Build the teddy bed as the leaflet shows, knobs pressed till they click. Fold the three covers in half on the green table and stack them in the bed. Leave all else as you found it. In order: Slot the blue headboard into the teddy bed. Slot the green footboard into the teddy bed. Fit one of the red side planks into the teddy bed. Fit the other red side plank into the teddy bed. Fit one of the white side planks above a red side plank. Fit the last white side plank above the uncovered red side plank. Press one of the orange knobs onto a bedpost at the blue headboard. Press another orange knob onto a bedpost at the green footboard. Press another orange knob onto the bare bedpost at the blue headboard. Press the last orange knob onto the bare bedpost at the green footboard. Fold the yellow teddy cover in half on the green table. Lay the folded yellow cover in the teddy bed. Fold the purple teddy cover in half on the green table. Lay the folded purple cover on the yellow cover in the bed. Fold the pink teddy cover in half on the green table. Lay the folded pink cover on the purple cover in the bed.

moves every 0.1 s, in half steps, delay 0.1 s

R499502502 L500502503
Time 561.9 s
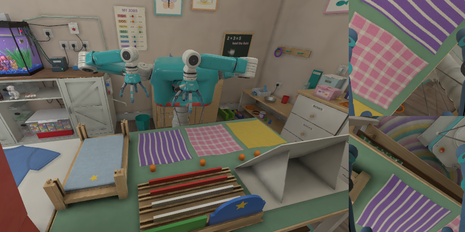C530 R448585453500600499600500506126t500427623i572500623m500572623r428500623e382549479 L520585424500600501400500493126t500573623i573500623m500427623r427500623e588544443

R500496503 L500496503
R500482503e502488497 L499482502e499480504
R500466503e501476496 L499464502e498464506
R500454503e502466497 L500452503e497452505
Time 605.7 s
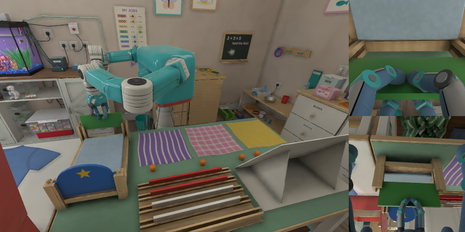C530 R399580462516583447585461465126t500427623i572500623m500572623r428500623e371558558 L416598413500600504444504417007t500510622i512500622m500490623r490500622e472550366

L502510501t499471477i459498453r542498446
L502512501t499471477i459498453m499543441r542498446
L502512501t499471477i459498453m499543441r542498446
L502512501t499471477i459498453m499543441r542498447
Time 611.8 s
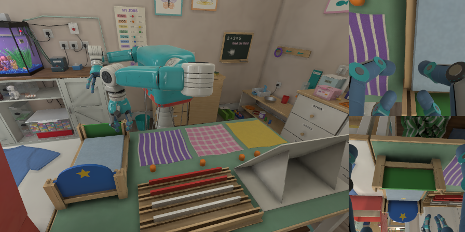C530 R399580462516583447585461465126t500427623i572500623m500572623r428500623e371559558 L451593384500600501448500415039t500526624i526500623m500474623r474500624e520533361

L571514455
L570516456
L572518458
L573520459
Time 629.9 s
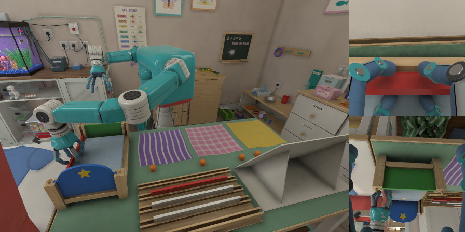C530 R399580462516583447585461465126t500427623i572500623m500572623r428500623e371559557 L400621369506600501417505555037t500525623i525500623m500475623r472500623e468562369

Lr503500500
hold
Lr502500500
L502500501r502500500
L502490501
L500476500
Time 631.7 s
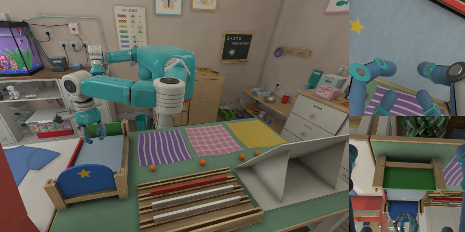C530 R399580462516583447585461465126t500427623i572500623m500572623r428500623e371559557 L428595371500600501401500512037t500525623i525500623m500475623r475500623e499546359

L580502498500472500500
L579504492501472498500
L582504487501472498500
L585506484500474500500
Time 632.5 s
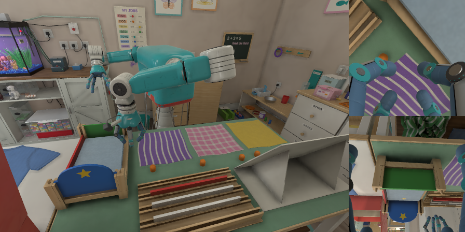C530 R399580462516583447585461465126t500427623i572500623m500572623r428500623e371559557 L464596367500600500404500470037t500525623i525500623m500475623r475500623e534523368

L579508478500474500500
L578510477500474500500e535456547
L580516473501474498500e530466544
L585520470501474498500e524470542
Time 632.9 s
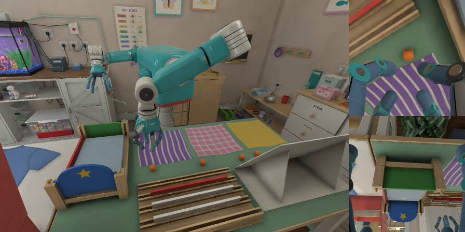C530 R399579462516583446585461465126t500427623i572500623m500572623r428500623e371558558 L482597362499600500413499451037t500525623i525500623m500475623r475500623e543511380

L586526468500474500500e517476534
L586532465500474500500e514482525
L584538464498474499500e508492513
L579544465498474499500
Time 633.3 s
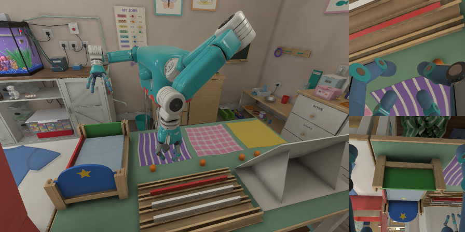C530 R399579462516583446585461465126t500427623i572500623m500572623r428500623e371559557 L500603354499600500424500435037t500525623i525500623m500475623r475500623e548506387

L571548469500474500500
L558550473500474500500
L541554480500474500500
L524556490500478500500
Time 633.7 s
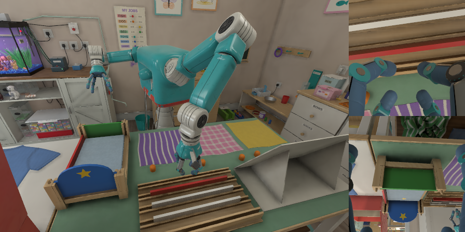C530 R399580462516583446585461465126t500427623i572500623m500572623r428500623e371559557 L516613347500600500439500421037t500525623i525500623m500475623r475500623e548507386

L512560496500486500500
L504560498
L500552500
L499538502
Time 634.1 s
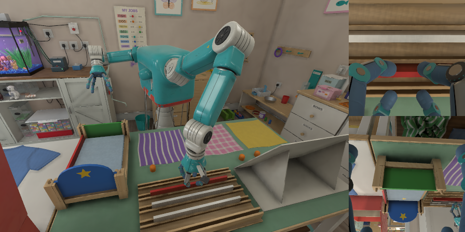C530 R399580462516583446585461465126t500427623i572500623m500572623r428500623e371559557 L519625346499600500448500415037t500525623i525500623m500475623r475500623e544513379

L502522501498500499500
hold
hold
hold
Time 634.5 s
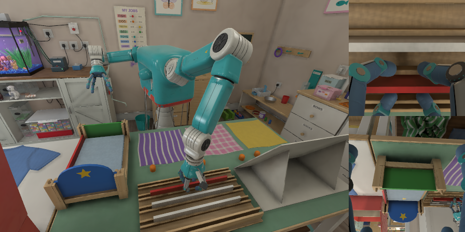C530 R399580462516583447585461465126t500427623i572500623m500572623r428500623e371559557 L519630346500600500448500415037t500525623i525500623m500475623r475500623e543516376

Lt500496500i495500500m500504500r506500500
hold
Lt500496500i495500500m500504500
Lt500496500i495500500m500504500r506500500
Lt500496500i495500500m500504500r506500500
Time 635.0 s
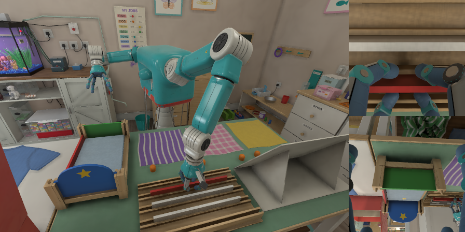C530 R399580462516583447585461465126t500427623i572500623m500572623r428500623e371559557 L519630346500600500448500415030t500521623i521500623m500478623r480500623e543516376

Lt500496500i495500500m500504500r506500500
Lt500496500i495500499m500504500r506500499
Lt500496500i495500499m500504500r506500499
Lt500496500i495500500m500505500r506500500
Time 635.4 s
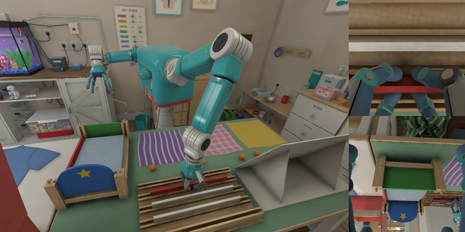C530 R399580462516583447585461465126t500427623i572500623m500572623r428500623e371559557 L519630346500600500448500415021t500516623i515500623m500482623r486500624e543516376

Lt500495500i501500500m500505500r501500500
Lt500501500i501500500m500505500r500500499
Lm500505500
Lt500492496i489500495m500509495r513500494
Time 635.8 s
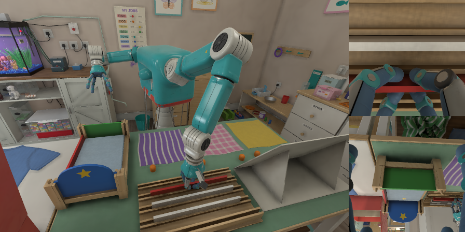C530 R399580462516583447585461465126t500427623i572500623m500572623r428500623e371559557 L519630346500600500448500415014t500514624i515500623m500487623r487500624e543516376

Lt500476485i469500478m500527479r532500477
Lt500466473i457500457m500539459r543500457
Lt500465468i456500450m500540452r543500449
Li457500450
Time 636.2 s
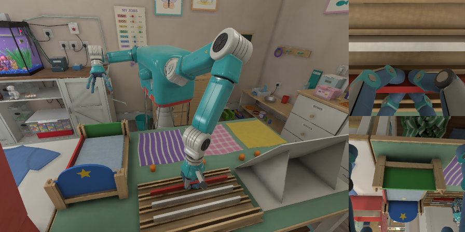C530 R399580462516583447585461465126t500427623i572500623m500572623r428500623e371559557 L519630346500600500448500415008t500511622i512500622m500490622r490500622e543516376

hold
Lm500540452
Lt500467470
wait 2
L500492500
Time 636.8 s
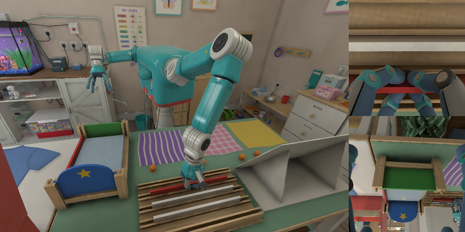C530 R399580462516583447585461465126t500427623i572500623m500572623r428500623e371559557 L519630346500600500448500415007t500510622i512500622m500490622r490500622e543516376

L500482500
L500478500
L502478501
L502478501
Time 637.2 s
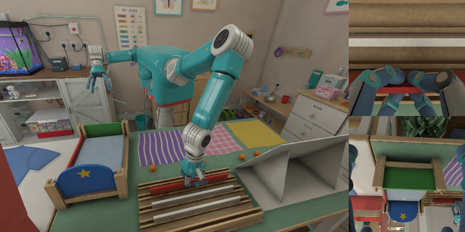C530 R399580462516583447585461465126t500427623i572500623m500572623r428500623e371559557 L519626346500600500448500415007t500510622i512500622m500490622r490500622e544514378

L500478500
L500476500500504500500
L502470501500510500500
L502458501500514500500
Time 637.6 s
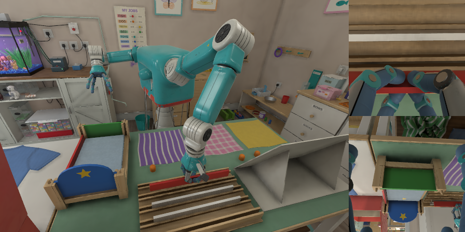C530 R399580462516583447585461465126t500427623i572500623m500572623r428500623e371559557 L519621346500600500446500416007t500510622i512500622m500490622r490500622e545511381

L502448501500518500500e523480533
L498446503500524500500
L493448507500528500500
L485450511500528500500
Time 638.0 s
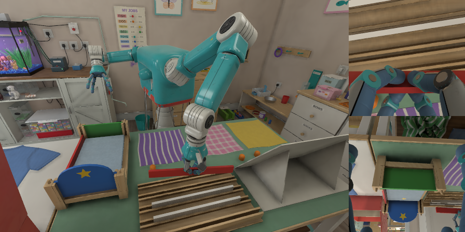C530 R399580462516583447585461465126t500427623i572500623m500572623r428500623e371559557 L519609346500600500433500425007t500510622i512500622m500490622r490500622e549507387

L476450517500528500500
L468454524502528501500
L462456527502528501500
L458462529500528500500
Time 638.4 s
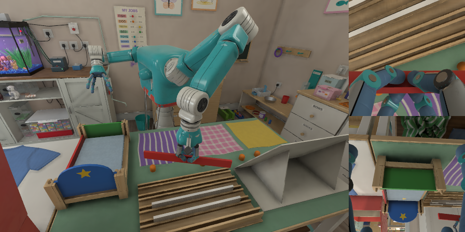C530 R399580462516583447585461465126t500427623i572500623m500572623r428500623e371559557 L513598350500600500419500441007t500510622i512500622m500490622r490500622e551503393

L453468533500528500500
L450474533500528500500
L451480531500528500500
L453488528500528500500
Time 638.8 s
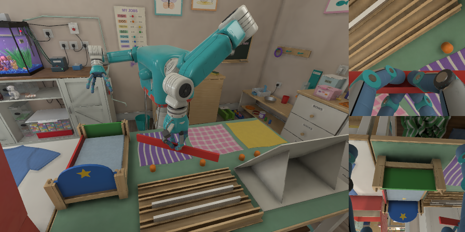C530 R399580462516583447585461465126t500427623i572500623m500572623r428500623e371559557 L502591357500600500408500460007t500510622i512500622m500490622r490500622e552501395

L457494526500528500500
L457500526503528500500
L456502528503528500500i457501449m500540451r543501450
L456502528501528498500
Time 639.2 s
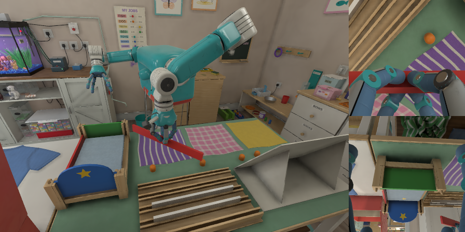C530 R399580462516583447585461465126t500427623i572500623m500572623r428500623e371559557 L492590363501600501402501481007t500510622i512500622m500490622r490500622e550503391

L453502528501528498500
L453502528501528498500
L453502528501528498500
L452502530501528498500
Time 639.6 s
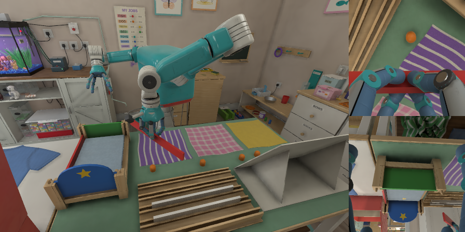C530 R399580462516583447585461465126t500427623i572500623m500572623r428500623e371559557 L482590369502600501400502503007t500510622i512500622m500490622r490500622e546508384

L452502527501528498500
L449504523501528498500
L448504522501528498500
L447502519503526500500
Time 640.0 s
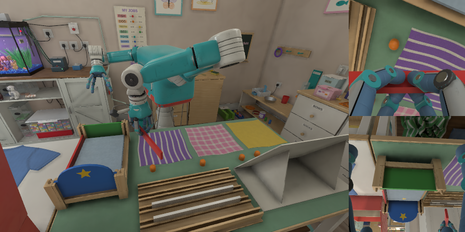C530 R399580462516583447585461465126t500427623i572500623m500572623r428500623e371559557 L470590375504600501403504524007t500510622i512500622m500490622r490500622e539516374

L448502517501526498500
L446504514501528498500
L444510510501526498500
L449524506500522500500e444546475
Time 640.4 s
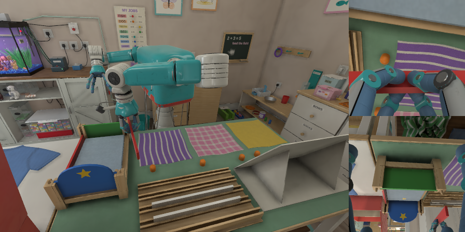C530 R399580462516583447585461465126t500427623i572500623m500572623r428500623e371559557 L458591378506600502410505543007t500510622i512500622m500490622r490500622e528529364

L455534505499518502500e448538483
L466532503500512500500e459534488
L477528501500508500500t500468470i457501448m501540450r543501450e471530492
L488516499i457501448m501540450r543501451e488516496
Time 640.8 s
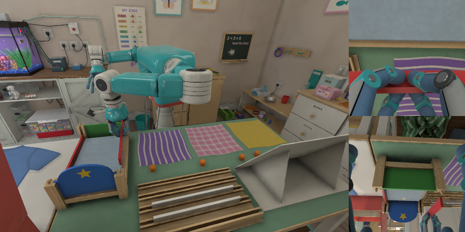C530 R399580462516583447585461465126t500427623i572500623m500572623r428500623e371559557 L449597379507600501416505554007t500510622i512500622m500490622r490500622e516539360

Le497498500
hold
hold
hold
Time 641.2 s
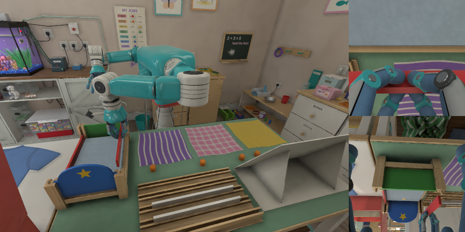C530 R399580462516583447585461465126t500427623i572500623m500572623r428500623e371559557 L448598379506600501416505555007t500510622i512500622m500490622r490500622e515541359

L502504501
L503506500
L504508501
L504508501
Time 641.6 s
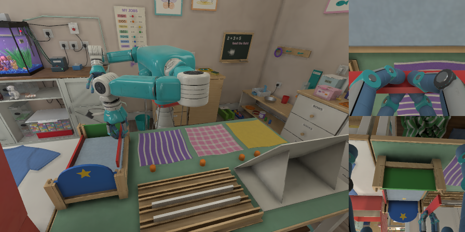C530 R399580462516583447585461465126t500427623i572500623m500572623r428500623e371559557 L448599378506600501416505555007t500510622i512500622m500490622r490500622e515541359

L504506501500500503500
L503506500
L503506500
hold
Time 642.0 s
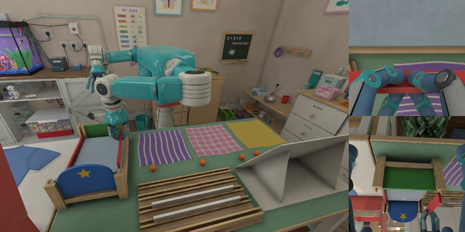C530 R399580462516583447585461465126t500427623i572500623m500572623r428500623e371559557 L449600378505600501416503555007t500510622i512500622m500490622r490500622e516541360

Lt501468471i457501448m501540450r543501451
Li457501448m501540449r543501451
Li457501448m501540449r543501451
Li457501448m501540449r543501451
L502504501i457501448m501540449r543501451
L503508500i457501448m501540449r543501451
L503512500500502500500i457501448m501540449r543501451
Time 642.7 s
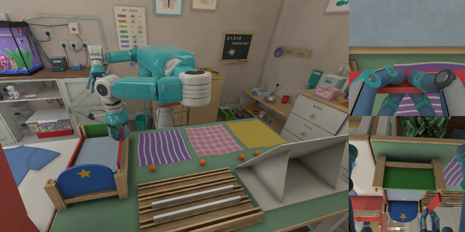C530 R399580462516583447585461465126t500427623i572500623m500572623r428500623e371559557 L449601378505600501416503555007t500510622i512500622m500490622r490500623e516541360

L502512501i457501448m501540449r543501451
L500512503500500500500i457501448m501540449r543501451
L502512501i457501448m501540449r543501451
L500512500i457501448m501540449r543501451
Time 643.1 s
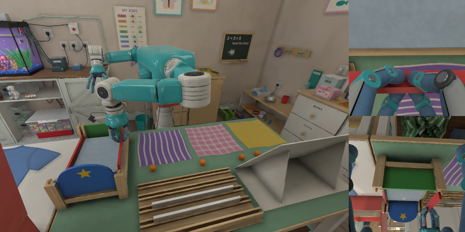C530 R399580462516583447585461465126t500427623i572500623m500572623r428500623e371559557 L449603378505600501417504555007t500510622i512500622m500490622r490500623e516542359

L500512500t501468471i457501448m501540449r543501451
L502510501t501468471i457501448m501540449r543501452
L502510501t501468471i457501448m501540449r543501452
L502512501t501468471i457501448m501540449r543501452
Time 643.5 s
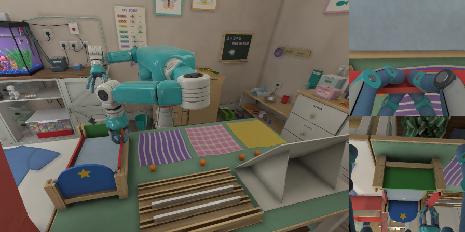C530 R399580462516583447585461465126t500427623i572500623m500572623r428500623e371559557 L449605378505600501417504555007t500510622i512500622m500490622r490500623e516543359

L502512501t501468471i457501448m501540449r543501452
L502512501i457501448m501540450r543501452
L502512501i457501448m501540450r543501452
L500510500t501468471i457501447m501540449r543502451
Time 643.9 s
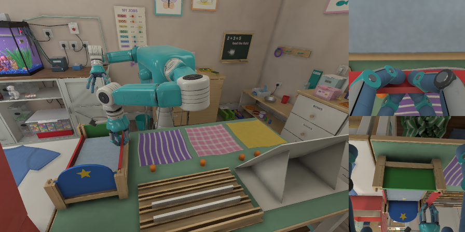C530 R399580462516583447585461465126t500427623i572500623m500572623r428500623e371559557 L449608378505600501417504555007t500510622i512500622m500490622r490500623e515544359

L500510500t501468471i457501447m501540449r543502452
L502512501t501468471i457501448m501540449r543502452
L502512501t501468471i457501448m501540449r543502452
L502512501t501468471i457501448m501540449r543502452
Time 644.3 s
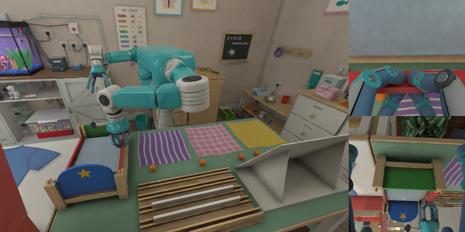C530 R399580462516583447585461465126t500427623i572500623m500572623r428500623e371559557 L449610378505600501417504555007t500510622i512500622m500490622r490500623e515545359

L502510501t501468471i457501447m501540449r543502452
L502510501t501468471i457501447m501540449r543502452
L500512500i457501447m501540449r543502452
L501512498t501468472i457501448m501540449r543502452
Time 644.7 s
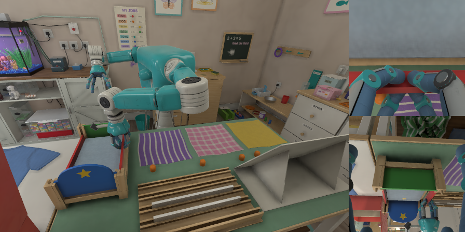C530 R399580462516583447585461465126t500427623i572500623m500572623r428500623e371559557 L449612378505600501417504555007t500510622i512500622m500490622r490500623e515546359

L503512500t501468472i457501448m501540449r543502452
L502512501i457501447m501540449r543502452
L502510501i457501447m501540449r543502452
L500510500i457501447m501540449r543502452
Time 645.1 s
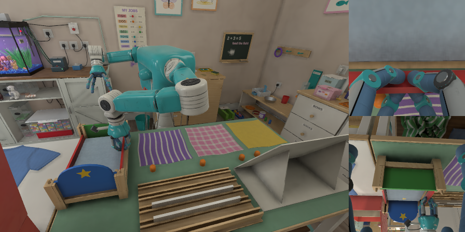C530 R399580462516583447585461465126t500427623i572500623m500572623r428500623e371559557 L449615378505600501417504555007t500510622i512500622m500490622r490500623e515547359

L502512501i457501447m501540449r543502452
L502512501i457501447m501540449r543502452
L502512501i457501447m501540449r543502452
L500512500i457501447m501540449r543502452
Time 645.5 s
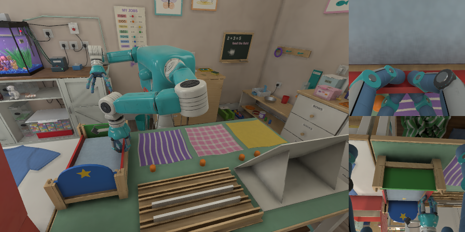C530 R399580462516583447585461465126t500427623i572500623m500572623r428500623e371559557 L449617378505600501417504555007t500510622i512500622m500490622r490500623e514548359

L500512500t501468472i457501448m501540449r543502453
L502512501t501468472i457501448m501540449r543502453
L502510501t501468472i457501448m501540449r543502453
L502510501t501468472i457501447m501540449r542502453
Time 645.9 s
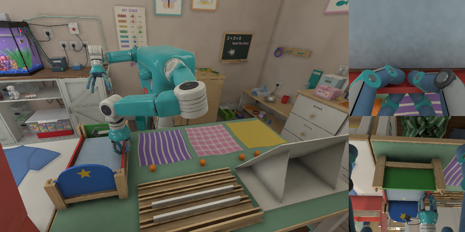C530 R399580462516583447585461465126t500427623i572500623m500572623r428500623e371559557 L449619378505600501417504555007t500510622i512500622m500490622r490500623e514550359

L500512500t501468472i457501447m501540449r542502453
L500512500t501468472i457501447m501540449r542502453
L502510501t501468472i457501447m501540449r542502453
L502502501t501468472i457501447m501540449r542502453
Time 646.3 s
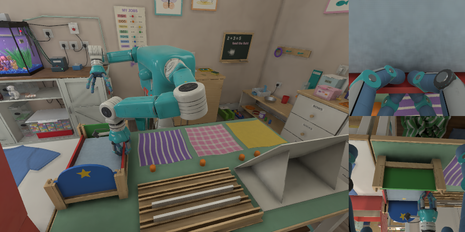C530 R399580462516583446585461465126t500427623i572500623m500572623r428500623e371559557 L449621378505600501417504555007t500510622i512500622m500490622r490500623e514551359

Lt501468472i457501447m501540449r542502453
Lt501468472i457501447m501540449r542502453
Lt501468472i457501447m501540449r542502453
Lt501468472i457501447m501540449r542502453
Lt501468472i457501447m501540449r542502453
Lt501473479i461501460m501537461r538502465
Lt500489494i481501489m501518489r518501490
Lt500501500i501500500m500499500r499500500
Lt500502500i502500500m500498500r498500500
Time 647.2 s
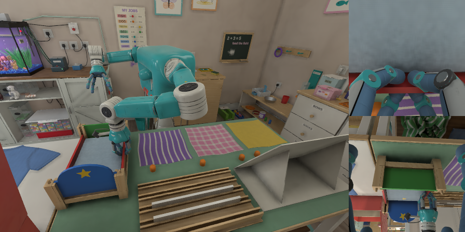C530 R399580462516583447585461465126t500427623i572500623m500572623r428500623e371559557 L449621378505600501417504555008t500511622i512500622m500490622r490500623e514551359

Lt500502500i504500500m500497500r497500500
Lt500503500i504500500m500496500r497500500
Lt500511500i511500500m500488500r487500499
Lt500514500i512500500m500486500r485500499
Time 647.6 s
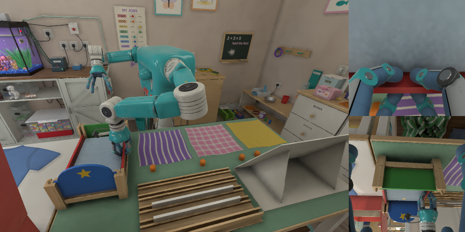C530 R399580462516583447585461465126t500427623i572500623m500572623r428500623e371559557 L449621378505600501417504555016t500515622i516500622m500485622r486500623e514551359

Lt500514500m500491500r489500499
Lt500511501i508500501m500496501r495500501
Lt500504501i504500501r500500501
Lt500492498i489500497m500512496r512500496
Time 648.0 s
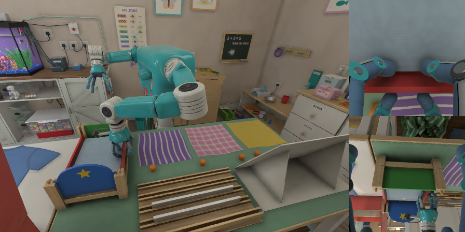C530 R399580462516583447585461465126t500427623i572500623m500572623r428500623e371559557 L449621378505600501417504555041t500529622i526500622m500475623r474500623e514551359

Lt500476490i469500484m500531483r531500483
Lt500466479i457500466m500542465r542500465
Lt500504503i509500504m500490504r490500504
Lt500514507i514500506m500483506r483500507
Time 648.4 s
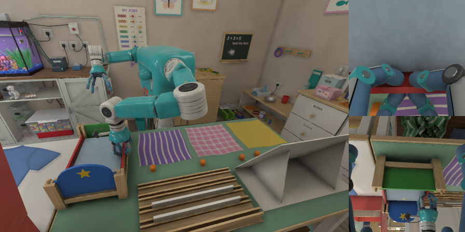C530 R399580462516583447585461465126t500427623i572500623m500572623r428500623e371559557 L449621378505600501417504555010t500512616i514500618m500489617r489500617e514551359

L502500501t500516508i516500507m500480507r480500508
L502488501t500509504i511500504m500488504r488500504
L502474501t500504501i505500501m500498500r498500500
L501462498500498500500t500499499i499500499
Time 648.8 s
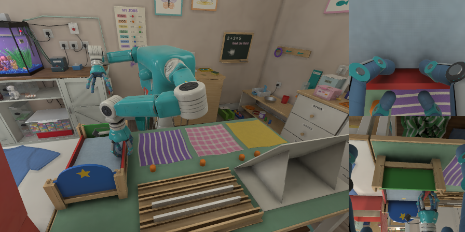C530 R399580462516583447585461465126t500427623i572500623m500572623r428500623e371559557 L449619379505600501417504555042t500527624i527500624m500472624r472500624e514550359

L501456498500496500500t500497499i497500499m500503499r503500499
L506460499500486500500
L507468497499476502500
L511474495499470502500
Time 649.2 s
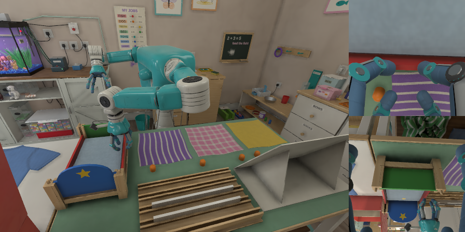C530 R399580462516583447585461465126t500427623i572500623m500572623r428500623e371559557 L450610378505600501413503549037t500525623i525500623m500475623r475500623e516545359

L516478492499470502500
L521480488499470502500
L526480487500468500500
L529482486500468500500
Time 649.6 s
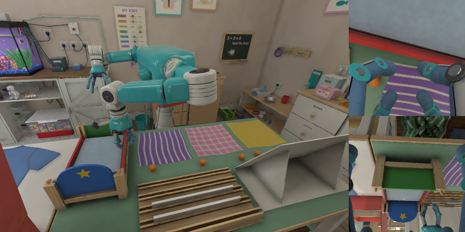C530 R399580462516583447585461465126t500427623i572500623m500572623r428500623e371559557 L453605376503600501404503527036t500525623i525500623m500475623r475500623e520540360

L532484483499470502500
L534486480499470502500
L538486478499470502500
L539488476500470500500
